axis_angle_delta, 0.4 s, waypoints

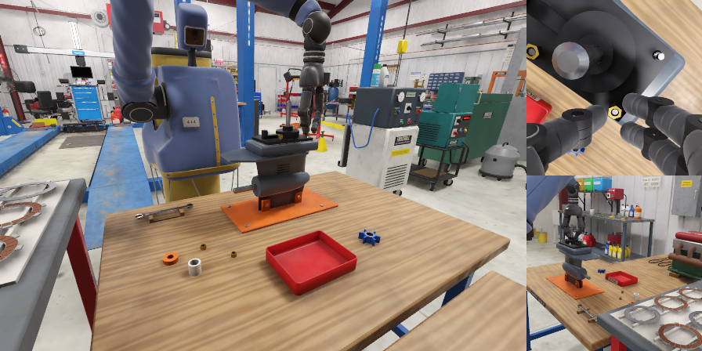R 629 187 279, -1 -1 -100, -55 84 0, 13, tips 0 -18 176, 15 17 178, -15 17 178. Camera 1212 -310 384, -81 48 -33, 50 87 2

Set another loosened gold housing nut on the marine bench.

position: 0.0 -0.1 -1.2; gripper: 1.3; thumb: 0.0 0.0 0.0; index: 0.0 0.0 0.0; middle: 0.0 0.0 0.0
